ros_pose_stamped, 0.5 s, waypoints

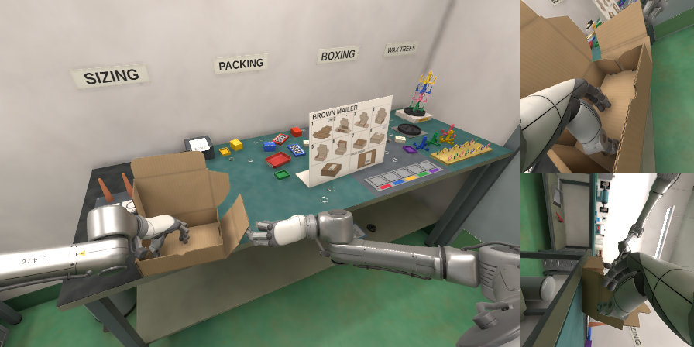R 556 -201 888, 78 46 -44, -33 88 34, 30, tips 15 27 135, 25 74 135, 7 73 135, -11 43 71. L 634 41 838, 2 0 -100, -56 83 -1, 65, tips 12 -8 133, 25 -89 135, 7 -90 135, -11 -43 69. Base. Head -23 37. Camera 131 -35 1447, 74 -31 -60, -39 -92 0
right_pose: {position: {x: 0.5558, y: -0.2014, z: 0.8875}, orientation: {x: -0.061, y: 0.845, z: 0.235, w: 0.476}}
right_gripper: {position: 0.0302}
right_thumb: {thumb_x: 0.0147, thumb_y: 0.0272, thumb_z: 0.1346}
right_index: {index_x: 0.0251, index_y: 0.0738, index_z: 0.1354}
right_middle: {middle_x: 0.0067, middle_y: 0.0735, middle_z: 0.1347}
right_ring: {ring_x: -0.0108, ring_y: 0.0433, ring_z: 0.0714}
left_pose: {position: {x: 0.6345, y: 0.0414, z: 0.8380}, orientation: {x: -0.294, y: 0.956, z: -0.005, w: 0.008}}
left_gripper: {position: 0.0654}
left_thumb: {thumb_x: 0.0117, thumb_y: -0.0082, thumb_z: 0.1333}
left_index: {index_x: 0.0255, index_y: -0.0894, index_z: 0.1354}
left_middle: {middle_x: 0.0068, middle_y: -0.0903, middle_z: 0.1350}
left_ring: {ring_x: -0.0107, ring_y: -0.0433, ring_z: 0.0694}
base: {forward: 0.0000, left: 0.0000, turn_left: 0.000}
head: {pan: -0.396, tilt: 0.645}

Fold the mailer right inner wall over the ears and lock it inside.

right_pose: {position: {x: 0.5859, y: -0.1651, z: 0.9107}, orientation: {x: -0.005, y: 0.910, z: 0.275, w: 0.311}}
right_gripper: {position: 0.0308}
right_index: {index_x: 0.0251, index_y: 0.0739, index_z: 0.1354}
right_middle: {middle_x: 0.0057, middle_y: 0.0735, middle_z: 0.1357}
right_ring: {ring_x: -0.0108, ring_y: 0.0433, ring_z: 0.0713}
left_pose: {position: {x: 0.6341, y: 0.0438, z: 0.8259}, orientation: {x: -0.294, y: 0.956, z: -0.004, w: 0.008}}
left_gripper: {position: 0.0626}
left_thumb: {thumb_x: 0.0117, thumb_y: -0.0122, thumb_z: 0.1337}
left_index: {index_x: 0.0255, index_y: -0.0902, index_z: 0.1358}
left_middle: {middle_x: 0.0068, middle_y: -0.0896, middle_z: 0.1350}
left_ring: {ring_x: -0.0107, ring_y: -0.0437, ring_z: 0.0690}
